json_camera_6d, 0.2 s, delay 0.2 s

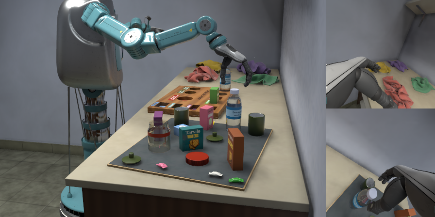R 258 -98 1338, 2 96 28, 88 12 -46, 69, tips 15 5 125, 24 89 126, 6 90 126. L 35 -428 2316, 75 64 -19, -44 26 -86, 96, tips 15 12 123, 21 -106 124, 4 -106 125. Base. Camera 484, -2 -96 -28
{"right": {"position": [0.258, -0.098, 1.338], "rotation": [0.478, -0.253, 0.841, 0.878, 0.115, -0.464], "gripper": 0.069, "thumb": [0.015, 0.005, 0.125], "index": [0.024, 0.089, 0.126], "middle": [0.006, 0.090, 0.126]}, "left": {"position": [0.035, -0.428, 2.316], "rotation": [0.493, -0.727, -0.478, -0.445, 0.262, -0.857], "gripper": 0.096, "thumb": [0.015, 0.012, 0.123], "index": [0.021, -0.106, 0.124], "middle": [0.004, -0.106, 0.125]}, "base": [0.000, 0.000, 0.000]}

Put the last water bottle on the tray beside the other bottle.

{"right": {"position": [0.259, -0.074, 1.345], "rotation": [0.478, -0.251, 0.842, 0.878, 0.115, -0.464], "gripper": 0.070, "thumb": [0.015, 0.005, 0.125], "index": [0.024, 0.089, 0.126], "middle": [0.006, 0.090, 0.126]}, "left": {"position": [0.035, -0.428, 2.316], "rotation": [0.493, -0.727, -0.478, -0.445, 0.262, -0.857], "gripper": 0.096, "thumb": [0.015, 0.012, 0.123], "index": [0.021, -0.106, 0.124], "middle": [0.004, -0.106, 0.125]}, "base": [0.000, 0.000, 0.000]}
